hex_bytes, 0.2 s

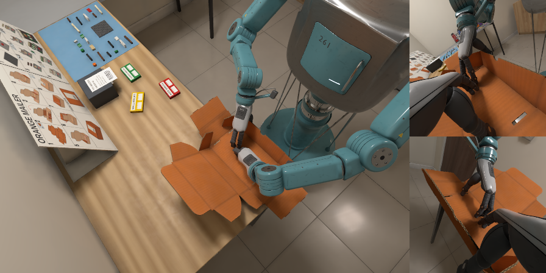R 100 869 444, 15 99 0, -48 7 -87, 96, tips 16 -8 123, 21 106 124, 4 108 125. L 112 875 323, 12 98 13, 61 3 -79, 85, tips 12 5 123, 21 -95 126, 3 -95 124. Base. Camera 892, -5 89 45, 100 6 0

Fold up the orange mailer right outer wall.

8008008008008008001E88008008008008008008008008008497EF68D7F97F27F41E180381C8007FF7EB8008077DE803800800800
